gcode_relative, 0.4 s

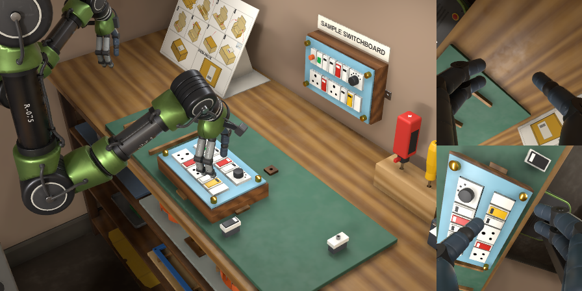R 427 -253 167, 0 1 -100, -87 -49 -1, 61, tips 0 -40 146, 12 38 147, -12 38 146. L 461 386 166, 0 0 -100, 73 69 0, 56, tips 0 37 146, 12 -36 146, -12 -36 147. Base. Camera -131 -1194 1006, 42 69 -59, 83 -55 -6

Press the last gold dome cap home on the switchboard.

T1 G91 G1 X18.1 Y-105.6 Z-0.2 A0.1 B0.2 C-7.8 S60.0
T1 M100 (thumb) 0.0 1.3 0.2
T2 G91 G1 X0.0 Y-0.3 Z0.1 A0.0 B0.0 C0.0 S56.3
